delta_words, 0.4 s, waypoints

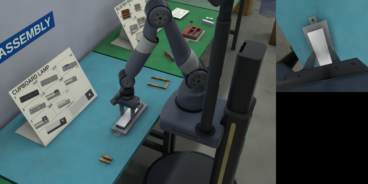R -50 1156 1249, 0 100 0, -89 0 46, 45. Base. Camera 1204, 0 63 78, 100 0 0

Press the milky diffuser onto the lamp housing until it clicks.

R down 8 near 1 close 10 B500500500
